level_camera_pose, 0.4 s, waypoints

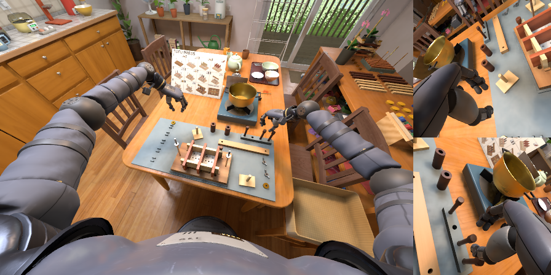R 321 559 482, -1 100 0, -50 0 87, 34, tips 15 23 124, 24 71 125, 6 71 125, -10 40 66, -21 39 59. L -154 499 554, -1 100 0, -100 -1 -1, 30, tips 15 -24 124, 24 -69 126, 7 -69 125, -10 -40 66, -22 -39 59. Base. Camera 700, 0 81 59, 100 0 0
R580640370499600500450500587034t500500500i500500500m500500500r500500500l500500500 L462625389499600500400499499030t500500500i500500500m500500500r500500500l500500500 B500500500

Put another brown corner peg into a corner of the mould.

R581642370500600500450500587034r500500499l499500500
